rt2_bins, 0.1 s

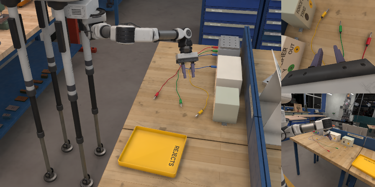R 791 -131 95, 22 -53 -82, -92 -38 0, 36. Base. Camera 845 -1646 971, -17 82 -55, 98 20 -1

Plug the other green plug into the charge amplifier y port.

0 123 108 124 128 128 118 172 128 128 128
